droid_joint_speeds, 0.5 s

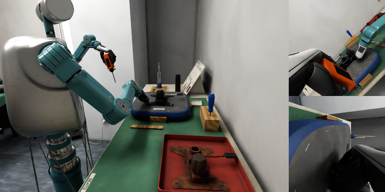R joints 42 15 -56 93 5 -57 -16, 573 -34 80, 60 -29 -74, 44 90 0, 2, tips 18 34 106, 18 59 108, 7 43 68. L joints 40 61 -1 131 88 -83 4, 416 253 347, 15 -15 -98, -69 69 -21, 36, tips 16 -22 124, 21 -72 126, 5 -73 125. Torso joints 300. Base. Camera 44 -945 492, 45 83 -32, 87 -49 -5

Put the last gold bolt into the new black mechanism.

[0.00, 0.00, 0.00, 0.00, 0.00, 0.00, 0.00, 0.94, 0.000, -0.001, -0.002, -0.002, 0.003, 0.000, 0.000, 0.000, 0.011, 0.00, 0.00, 0.00, 0.00, 0.00, 0.00, 0.00, 0.78, 0.000, 0.000, 0.000, 0.000, 0.000, 0.000, 0.000, 0.000, 0.000, 0.000, 0.000, 0.000, 0.000]
